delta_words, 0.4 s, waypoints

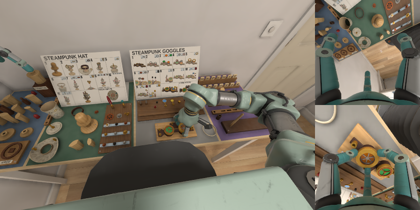R 139 536 270, 0 100 0, -93 0 -36, 52, tips 0 -34 146, 29 17 146, -30 17 146. L -473 204 288, 0 100 0, 99 0 14, 142, tips 0 82 147, 71 -41 147, -71 -41 147. Base. Head -8 52. Camera 1387, 0 79 61, 100 0 0

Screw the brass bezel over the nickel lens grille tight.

R right 0 cw 37 close 15t500518493i477488491m524485489 L right 0 tipaway 0 B500500500
